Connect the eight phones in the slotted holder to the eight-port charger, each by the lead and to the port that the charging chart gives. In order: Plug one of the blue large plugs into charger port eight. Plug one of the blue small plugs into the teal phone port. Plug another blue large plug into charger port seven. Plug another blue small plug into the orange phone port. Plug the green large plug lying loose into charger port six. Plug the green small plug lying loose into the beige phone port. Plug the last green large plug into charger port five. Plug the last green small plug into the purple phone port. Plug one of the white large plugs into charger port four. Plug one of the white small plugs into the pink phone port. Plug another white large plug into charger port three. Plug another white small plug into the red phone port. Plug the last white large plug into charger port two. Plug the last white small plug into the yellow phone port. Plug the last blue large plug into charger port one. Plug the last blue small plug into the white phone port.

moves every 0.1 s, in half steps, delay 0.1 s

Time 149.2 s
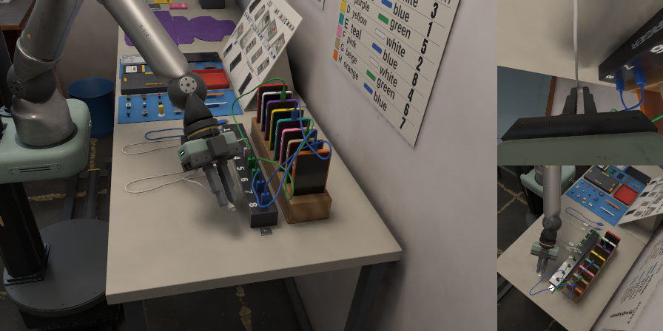C536 R501634409538568437577514562011e418546493

R474440516469464529500e453470522
R479440515470464531500
R484440518472464534500
R488440519472468534500
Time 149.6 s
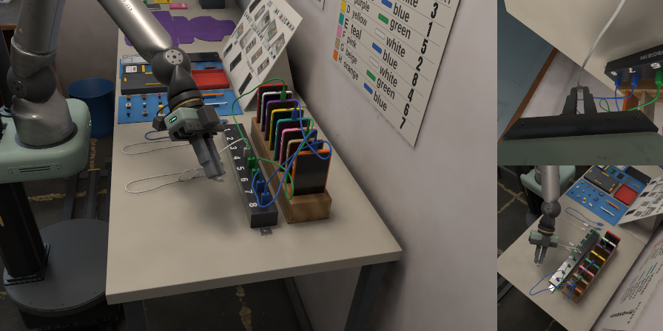C536 R496620412542562433551545574011e407540498

R492438520473468535500
R498438521473470537500
R502440518474470539500
R507442520473472541500
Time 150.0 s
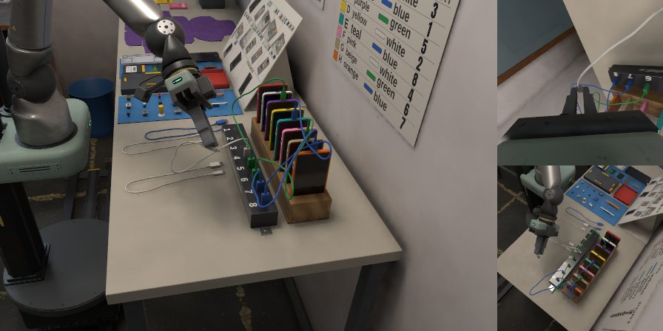C536 R494607417542559431517570570011e398536500

R511442521473472541500
R522450526475472542500
R528456526477472542500
R536466529481470544500
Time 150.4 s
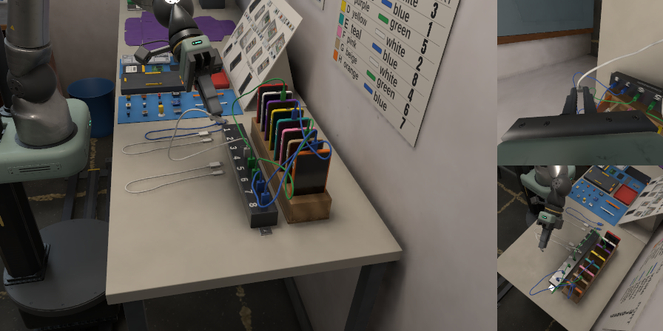C536 R496594421539558429478581554011e396535502

R541472531482470545500
R552484531482472545500
R560492534484472545500
R566500535486472546500
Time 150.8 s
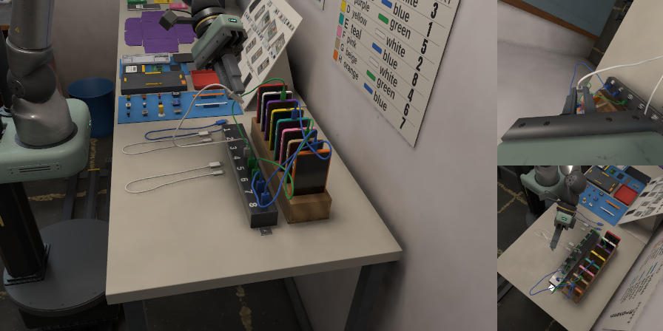C536 R506588428535561429441573534011e402537501

R568504535488472547500
R571506537488470547500
R571506537488470547500
R571506537488472547500
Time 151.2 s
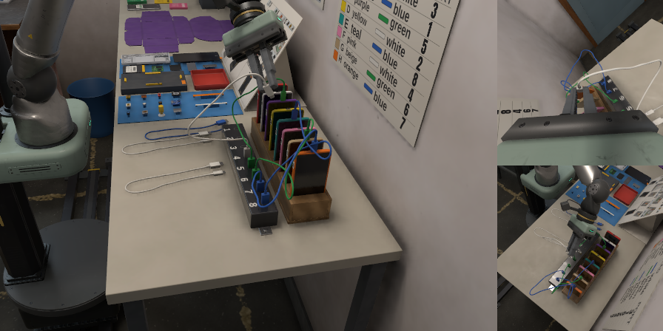C536 R521589436527566430414549512011e417544498

R573512538489472545500
R565534532489474543500
R553558523490476541500
R532572512493480529500
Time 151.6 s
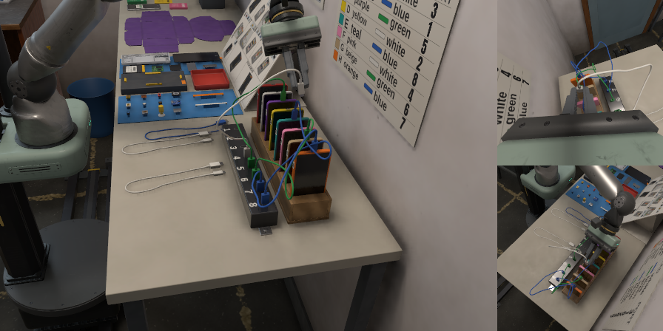C536 R536592444518568429402516490011e436559498

R506572500498488516500
R483546493500494506500
R475522492501498503500
R480506496
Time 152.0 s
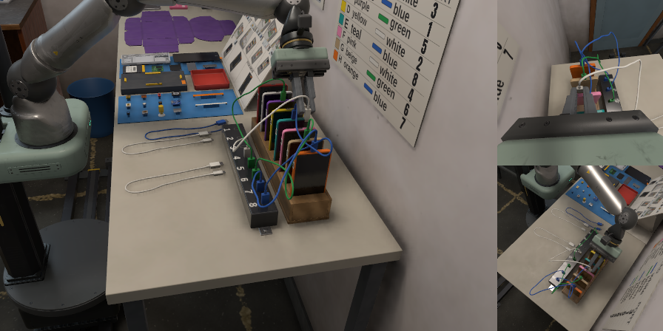C536 R538607445515569429402500479011e439562498

hold
hold
hold
hold
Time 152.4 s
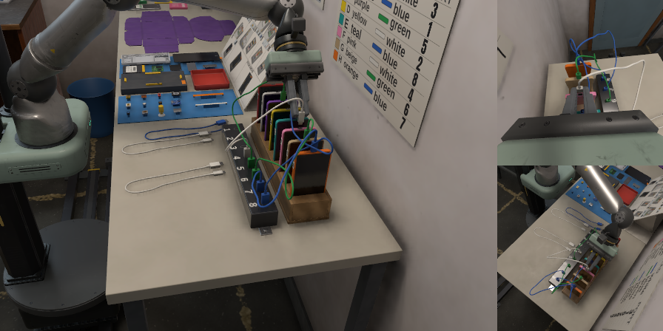C536 R536607445515569429402500479011e438561497

hold
hold
hold
R501506503502500501500
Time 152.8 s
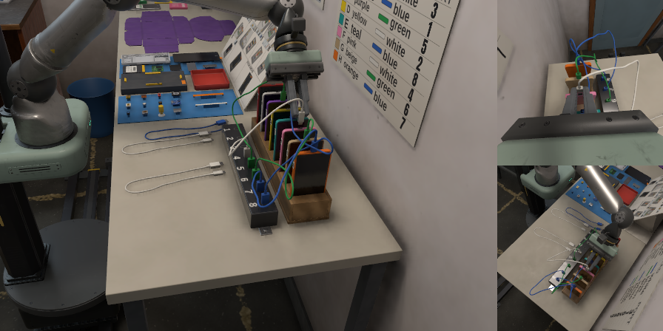C536 R536607445515569429402500479011e438561497

R501512503504498501500
R501514503
R500512500502500501500
R500514500
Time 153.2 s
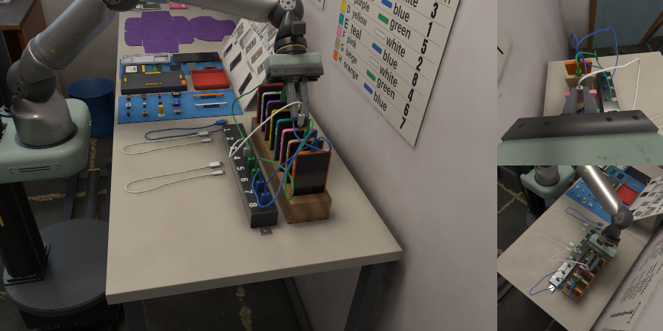C536 R536609445515570431402499479011e438561497

R500516500
R500518500
R500522500
R500522500
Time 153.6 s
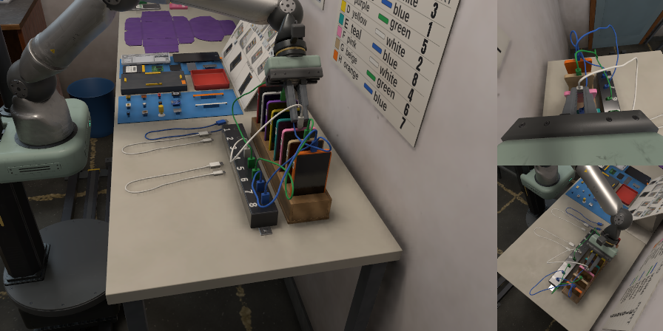C536 R536610445515570430402500479011e438561497

hold
hold
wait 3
R500510500
R500502500503500503515
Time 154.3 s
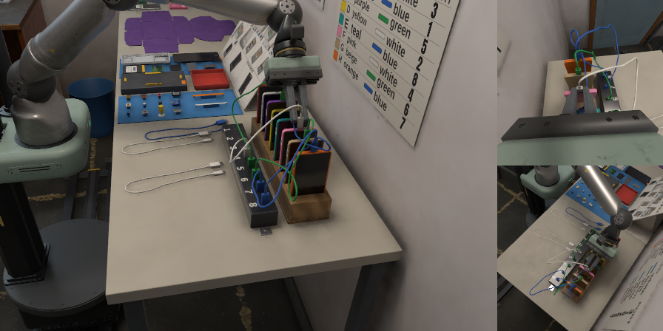C536 R536611445515570430402500479011e438561497

R501500498502500501511
hold
hold
R500502500502500501500
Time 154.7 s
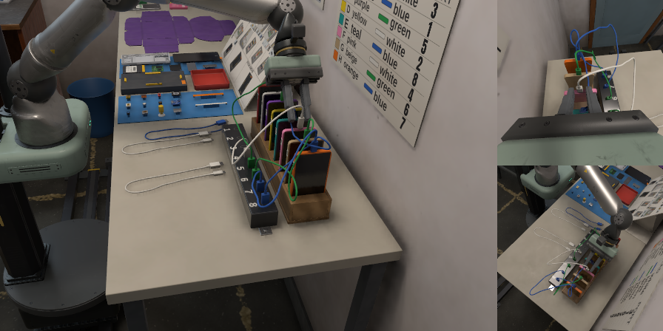C536 R536610445515571431402499479022e438561497

R501496496516500504500
R501488492529502507500
R503488488536502508500
R503490493536500506500
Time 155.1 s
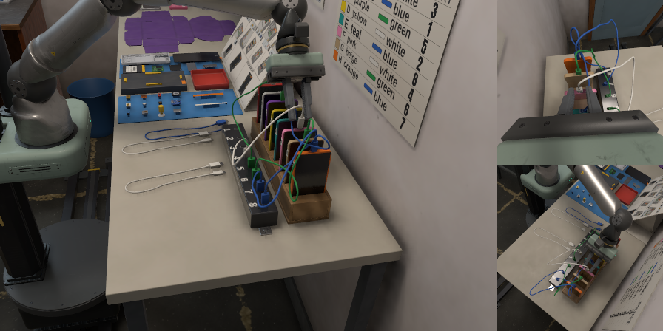C536 R536609444512579439402499479022e440564494

R502504494522500504500
R499516497
R501512503502500501500
R500502500500500500478
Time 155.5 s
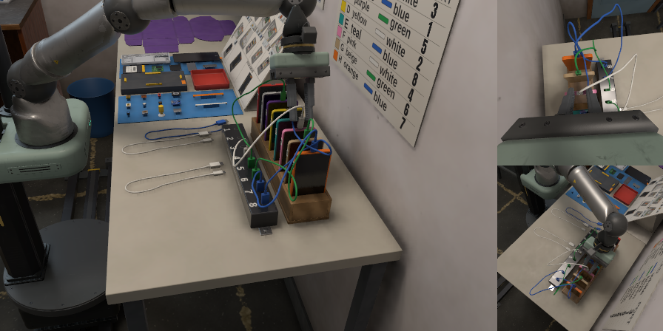C536 R537610444509588454402499479022e444571489

R501502498
hold
hold
hold
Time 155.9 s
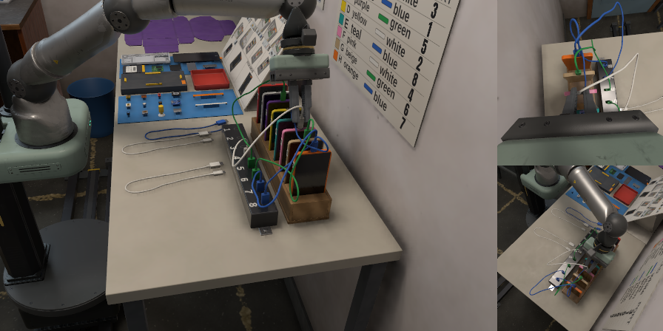C536 R537610443509588454402499479011e444571488

hold
R500506500
R500510500
R500516500
R500520500
hold
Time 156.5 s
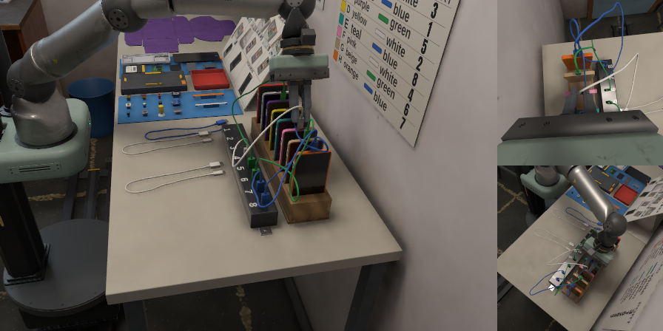C536 R537610443510588453402500479011e443570489

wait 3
R500508500
R499502502502500501515
R499500502502500501508
hold
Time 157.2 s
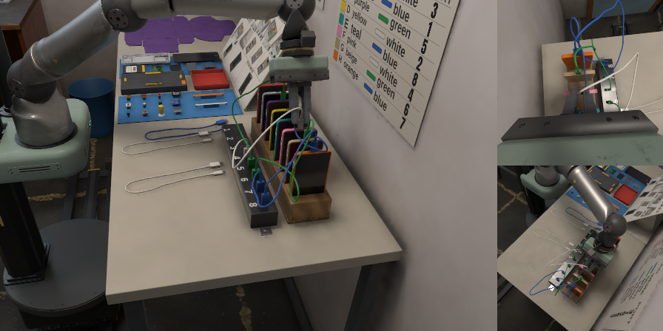C536 R537611444510588454402500479011e443570489

hold
hold
hold
hold
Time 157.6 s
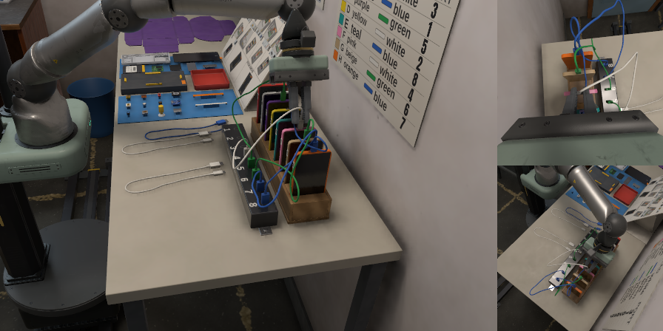C536 R537611444509588454402500479019e443570488

hold
R500498500
R499484508
R496464516
R490436520
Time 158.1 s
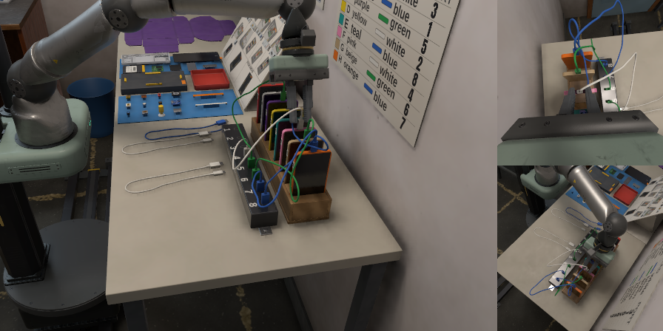C536 R537610444509588454402499479019e443570489

R482416519500502500500
R460412521505508498500
R438422521509512493500
R420452522513518488500e402406492
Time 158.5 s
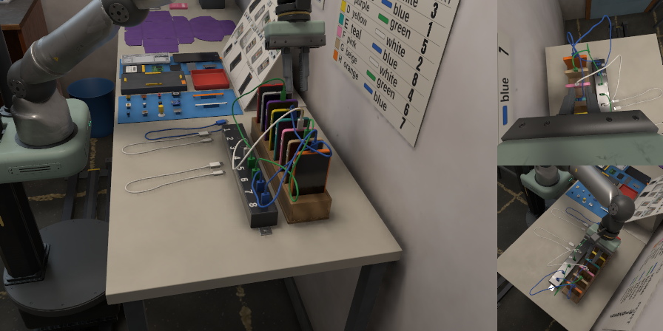C536 R532593449509589455402501482019e441566492

R412488526517522485500e388406495
R403504528519526484500
R392504535522528483500
R385506536524530482505
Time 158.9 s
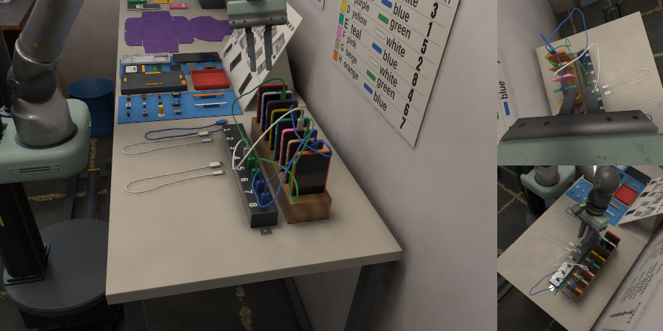C536 R510588455514593465401515502019e410542494

R383508536526532482500
R388514540529534481497
R400528547531536480500
R419542554534536479500
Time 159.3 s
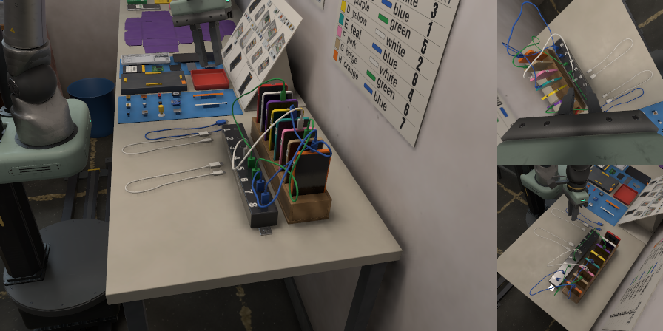C536 R487590463520595478407526526021e389533502

R447560559536536480500
R468572560538536480500
R486578563540534481500
R491580565540534481500
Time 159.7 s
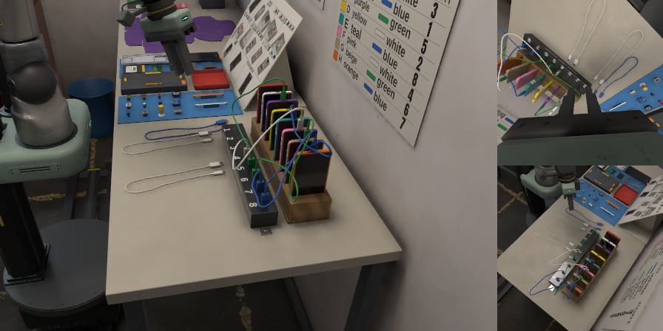C536 R474602476533594496424529558021e373531513

R494584564540532481500
R495588561540532481500
R495592552540534481500
R497594535537532482500
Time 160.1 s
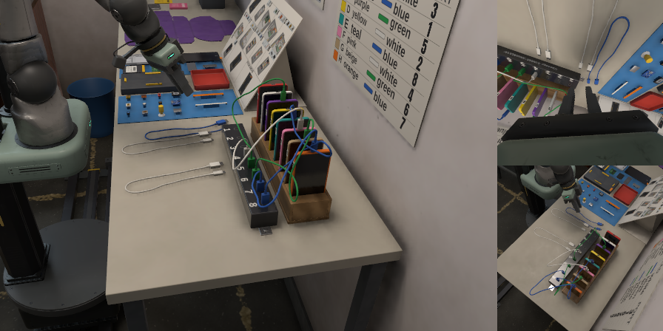C536 R473621490548587513446517582021e370531515

R502594516531526486500
R512578503523518492500
R520550504
R519526507503502499500
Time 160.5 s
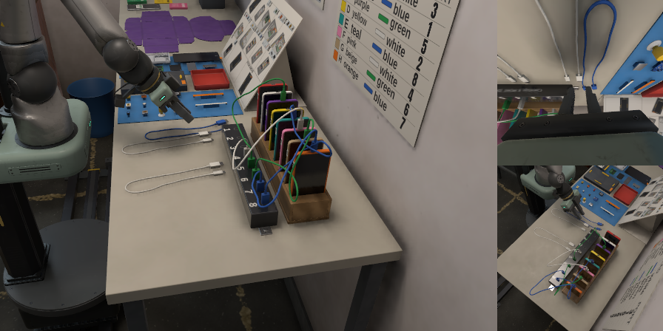C536 R474642494560577522466500594021e382532506

R511510504
R504500501
hold
hold
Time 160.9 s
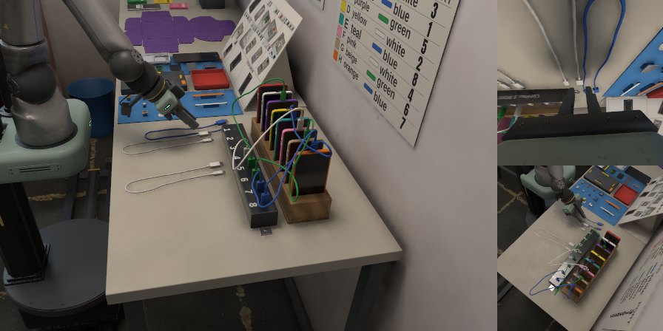C536 R476644495560577522466500594021e384532505

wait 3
R502512494
R504524489
R504528489
R503526493
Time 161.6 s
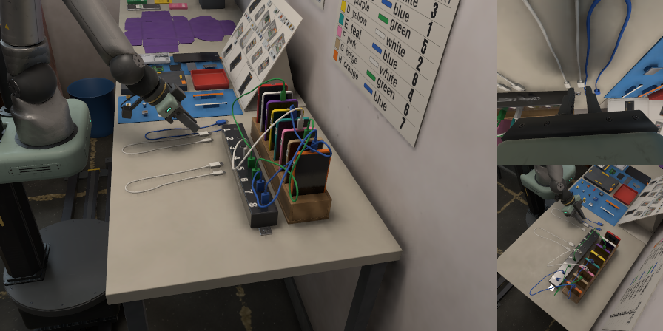C536 R477647494560577522466500594021e387533503

R502522494
R501516498
R500508500
R501504503
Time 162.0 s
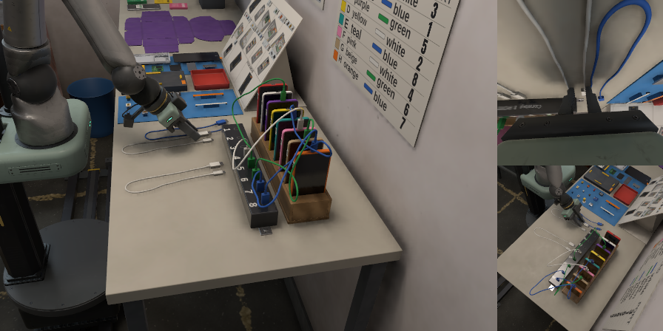C536 R477651493560577522466500594021e391534500

R500504504
R499504508
R501504513
R505502515
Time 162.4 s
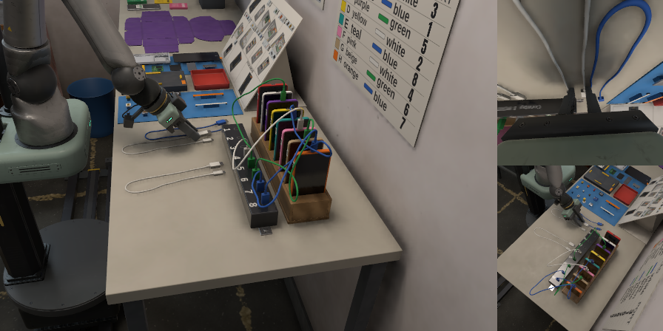C536 R477652493560577522466500594020e391534500

R512502513
R517502511e510502491
R520504508
R519504507
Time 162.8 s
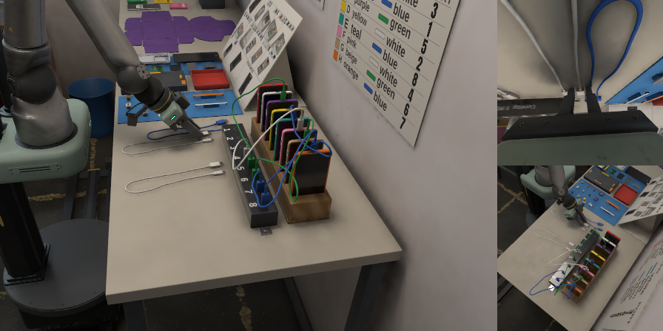C536 R479652496560577522466500594020e392534500

R513500505
hold
hold
hold
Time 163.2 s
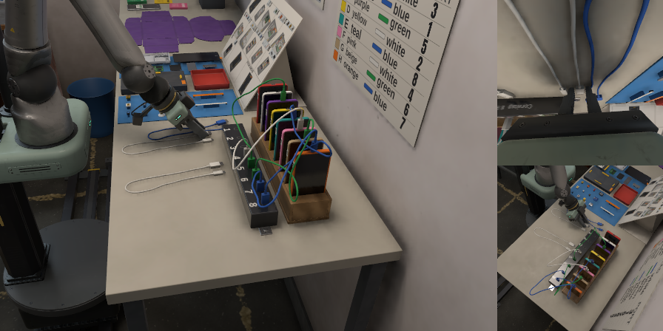C536 R482652497560577522466500594021e394535499

hold
R500500500500500500479
hold
hold
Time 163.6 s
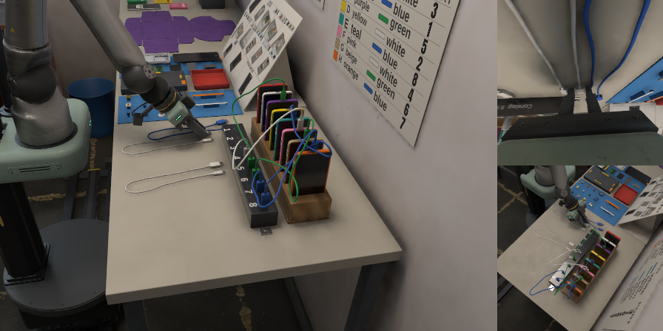C536 R482652497560577522466500594015e394535499

hold
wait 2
R493482497495496502500
R488464491488492504500
R490460483479486509500
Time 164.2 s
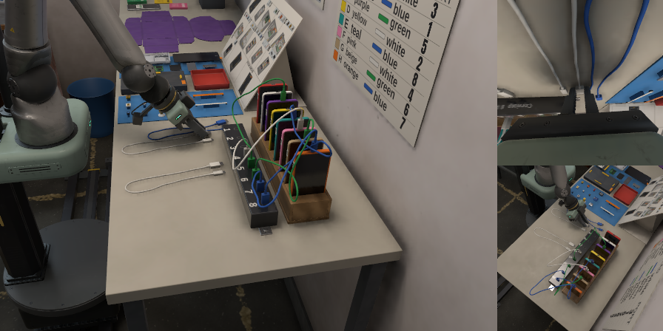C536 R481651497559578522465501593015e393534500

R494466476473480515500
R497466471466476517500e483496528
R496466466461472517500e489496523
R497466464460470519500e492498514
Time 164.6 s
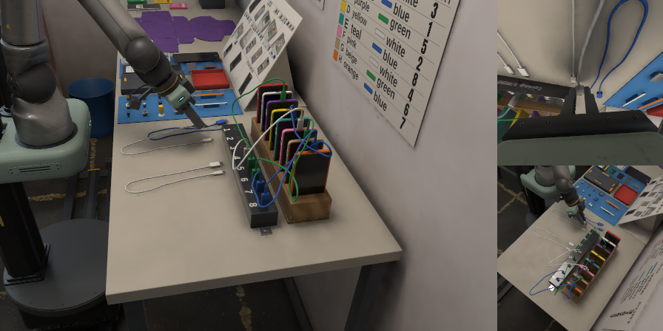C536 R480641491548587511448517584015e385532507

R498468461458470520500
R499470463455470521500
R502472467455470521500
R505476465458470520500
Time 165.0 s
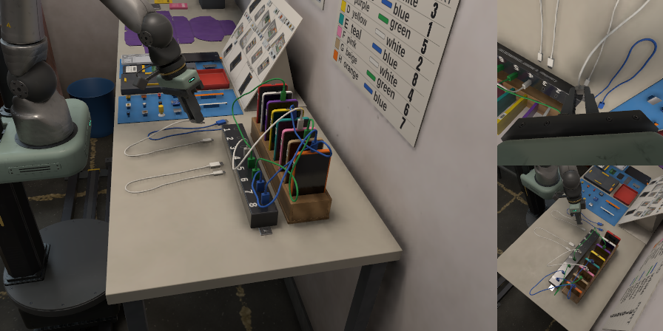C536 R479635484535594494430530565015e385532508

R507482466458470520500
R511486468458468520500
R514488469458468520500
R516494470458470520500
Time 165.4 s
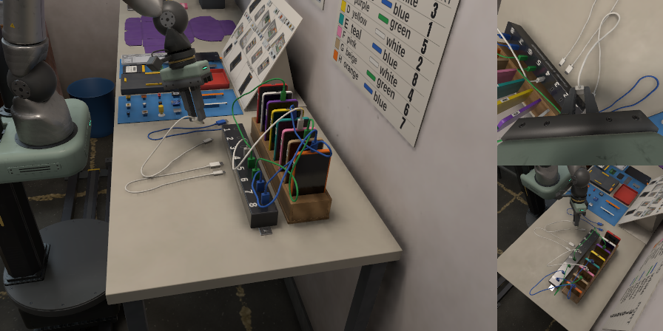C536 R481630477525593471413534535015e389532509

R520498471458470520500
R524502473458470518500
R525504474457470517500
R534508479458470518500
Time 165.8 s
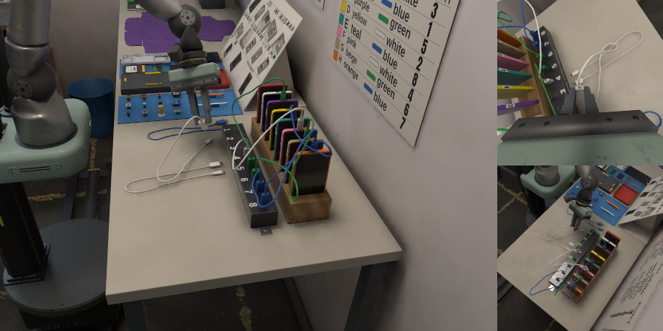C536 R485630470520583448404526504015e396534511

R548514487460470519500
R562518496466474517500
R572520509474482511500
R570520515485490505500
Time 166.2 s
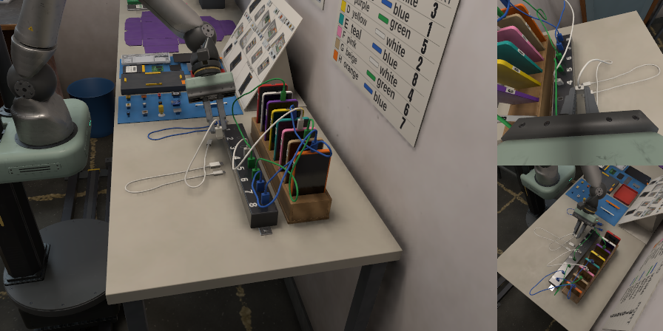C536 R495632467523568431403509477015e409539513

R553516512493496502500
R533508509
hold
R502500501
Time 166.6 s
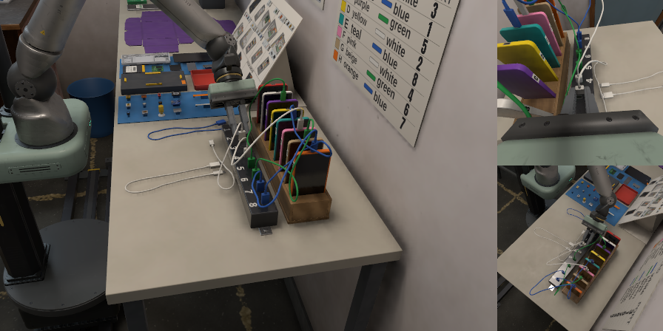C536 R507636469524563427404505472015e420545516

hold
hold
R500500500
hold
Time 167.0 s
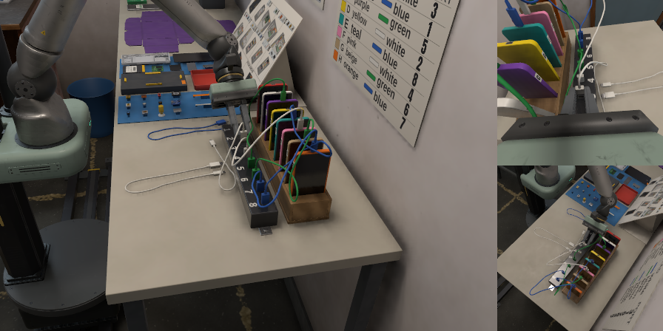C536 R508636470525564427404505472015e420545516

hold
R499508502
R501514503
R501514503
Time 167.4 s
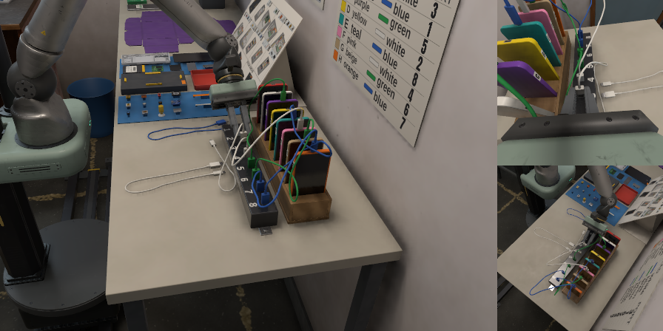C536 R508637470525564427404505472015e420545516

R499510502500498500500
R500510500
R500512500
R500514500
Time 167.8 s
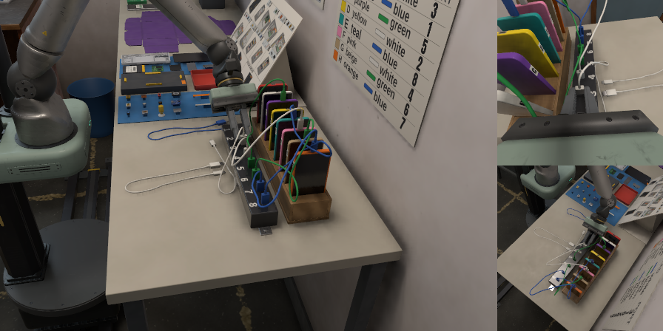C536 R508639470525564427404505471015e422546516

R498518499
R500522500
R500526500
hold
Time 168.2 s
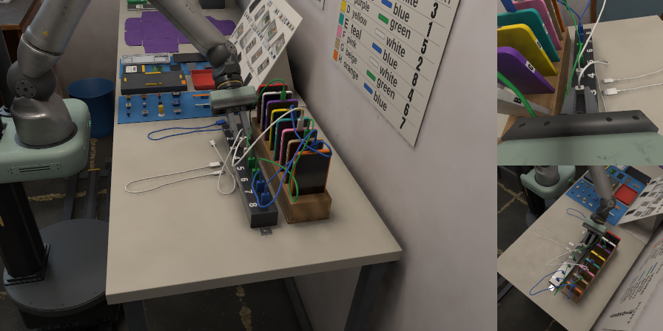C536 R508641470526562426404505471015e423547517

hold
hold
R500508500
R499502502
R499500502
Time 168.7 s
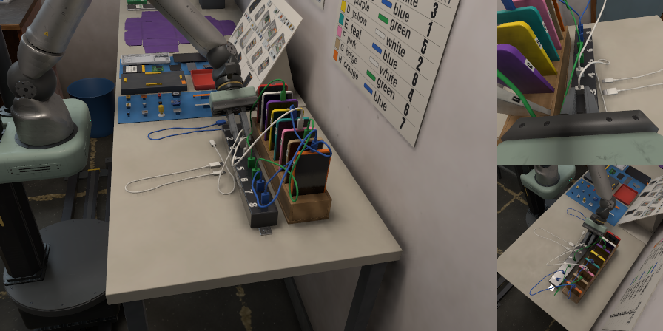C536 R508641470525563426404505471015e423547517

R499500502502500501514
R499500502500500500508
hold
hold
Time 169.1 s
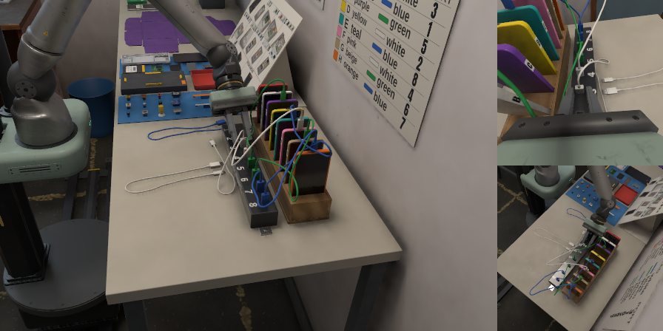C536 R508641471525563427404505471023e423547517

R499498502
R495488513
R487476527
R468466537
R449462538502500501500
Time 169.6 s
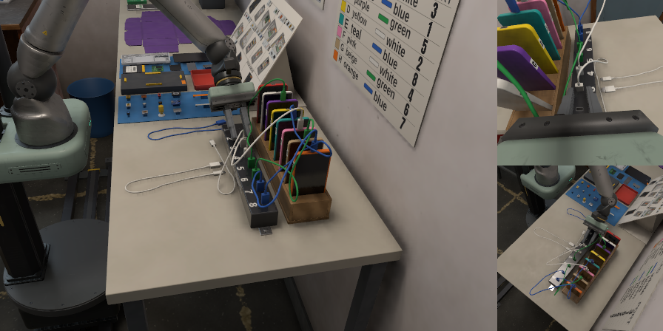C536 R506638473525563427404505471023e420545517

R433466527507502503500
R431476518517502505504
R446488511535502509500
R468498509548502515500
